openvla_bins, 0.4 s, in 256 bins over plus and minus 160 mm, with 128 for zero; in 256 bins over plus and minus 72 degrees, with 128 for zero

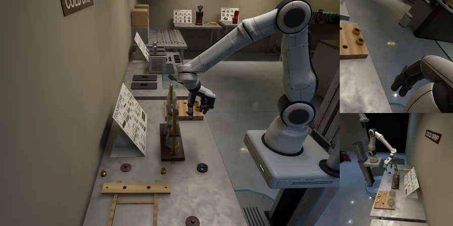R 145 0 1130, -4 85 52, 72 -34 60, 73, tips 21 19 177, 34 113 178, 9 113 178, -14 57 94, -30 56 85. Base. Camera 840, 3 -85 -53

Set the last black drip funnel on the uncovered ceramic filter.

153 172 120 128 128 128 137 128 128 128 128 128 128 128 128 128 128 128 128 128 128 128 128 128 128
